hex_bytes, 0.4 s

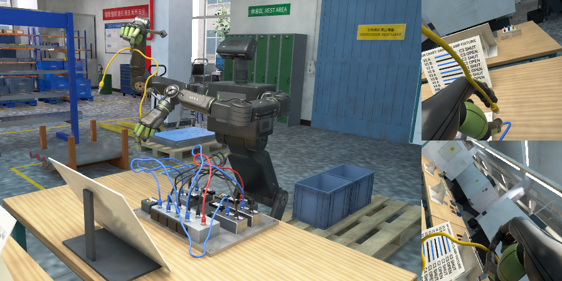R -299 3 1482, -17 79 -59, 13 -57 -81, 0, tips 18 36 107, 19 51 108, 7 45 63, -10 43 56, -22 42 51. L -264 352 1494, -31 94 11, 45 4 89, 28, tips 15 -26 124, 24 -69 125, 6 -70 125, -10 -40 66, -21 -39 59. Base. Camera 612, 1 23 97, 100 -3 0

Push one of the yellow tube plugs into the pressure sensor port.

800800800800800800FF98008008008008008008008008008008008008008008008028247FF800800800AD5800800800800800800800800800800800800800800800800800800
